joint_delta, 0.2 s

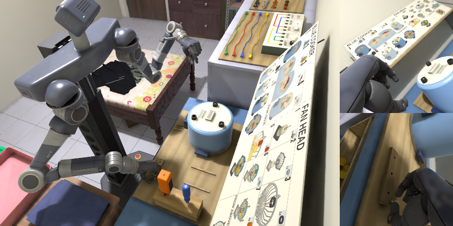R joints 102 52 -131 119 38 -35 -44, 375 -183 22, 47 -17 -87, 34 94 1, 4, tips 18 33 106, 18 61 108, 6 44 74, -10 40 66, -21 39 59. L joints 89 37 -25 110 100 -98 -39, 364 359 313, 50 -36 -79, -64 46 -62, 22, tips 15 -21 124, 15 -73 126, 7 -44 74, -10 -40 66, -21 -40 59. Torso joints 592. Base. Camera 758 -603 1003, -37 60 -71, 90 42 -10

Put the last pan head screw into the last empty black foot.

R487509501499494507518496t500505500i501495500m500499499r500500500l500500500 L500499500500500500499501t501500500i500500500m500500500r500500500l500500500 B500500500
